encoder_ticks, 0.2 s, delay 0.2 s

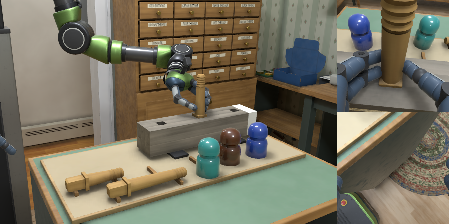R joints -11 4 90 48 -97 39, 515 -8 83, 39 43 -81, 80 -60 7, 126, tips 0 -75 146, 12 74 147, -12 74 147. L joints 62 8 77 69 -100 8, 489 539 124, 90 5 -43, 4 -100 -2, 20, tips 0 19 144, 12 -18 146, -12 -19 146. Torso joints 770. Base. Camera 1310 -27 433, -83 47 -32, 49 87 2
1927,2097,3075,2596,939,2486,126,0,-75,146,12,74,147,-12,74,147,2749,2143,2927,2828,916,2137,20,0,19,144,12,-18,146,-12,-19,146,770,0,0,2048

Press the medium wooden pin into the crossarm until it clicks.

1925,2099,3073,2595,940,2488,126,0,-75,146,12,74,147,-12,74,147,2748,2150,2899,2826,923,2121,5,0,-5,133,12,0,139,-12,0,139,769,0,0,2048
